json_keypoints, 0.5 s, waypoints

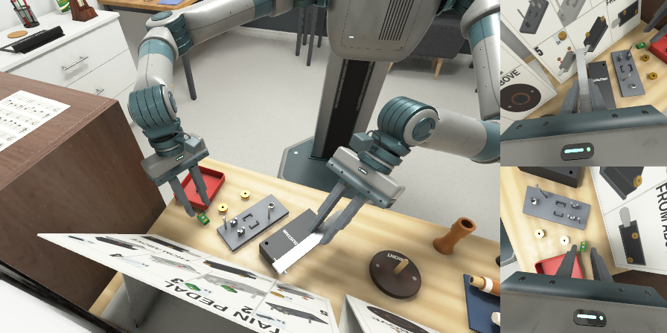R 712 -378 59, 13 21 -97, 85 -53 0, 35. L 742 -91 100, 49 -40 -78, -63 -78 0, 23. Base. Camera 1035 -145 590, -65 -19 -73, -25 97 -3
{"right": {"points": [696.2, -403.5, 175.5, 688.7, -363.9, 59.2, 735.0, -392.7, 59.2]}, "left": {"points": [682.8, -43.6, 193.5, 728.1, -107.9, 100.3, 755.2, -74.6, 100.4]}, "base": [0.0, 0.0, 0.000]}

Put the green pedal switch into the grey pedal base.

{"right": {"points": [702.5, -393.5, 136.4, 694.6, -353.9, 20.1, 741.2, -382.4, 20.1]}, "left": {"points": [683.3, -43.4, 193.2, 735.8, -99.0, 100.2, 748.5, -83.4, 100.2]}, "base": [0.1, 0.0, 0.000]}
